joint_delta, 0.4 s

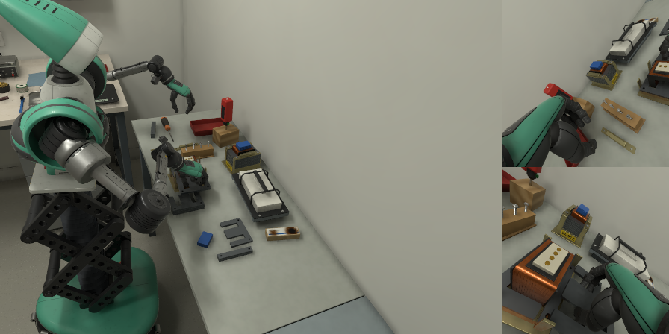R joints 57 38 -87 121 16 -76 84, 404 -14 52, 4 9 -100, 99 10 5, 35, tips 15 23 124, 24 73 125, 6 73 125, -10 42 56, -22 41 50. L joints -10 58 22 131 62 -76 8, 407 320 193, 1 0 -100, -96 30 -1, 29, tips 15 -25 124, 21 -69 126, 4 -69 125, -12 -70 122, -28 -72 109. Torso joints 297. Base. Camera 238 -1173 1005, 26 76 -59, 96 -26 8

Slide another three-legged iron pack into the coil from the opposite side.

R506486500491511513476485t501519495i499490498m500492497r500500500l501500500 L499499501501500500500501t500500500i500500500m500500500r500500500l500500500 B500500500
